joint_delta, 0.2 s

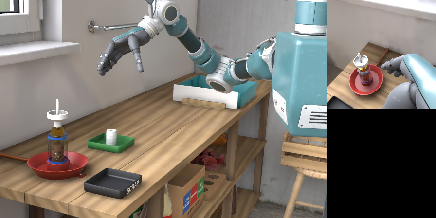R joints 42 61 -11 117 78 -84 61, 509 -217 278, 5 60 -80, 98 -19 -8, 96, tips 15 -12 123, 21 106 124, 4 106 125, -13 107 122, -28 104 102. Torso joints 622. Base. Camera 367 1109 502, 1 -97 -25, -100 -2 4

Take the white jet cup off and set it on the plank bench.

R594466388483468477511500 T501 B500500500
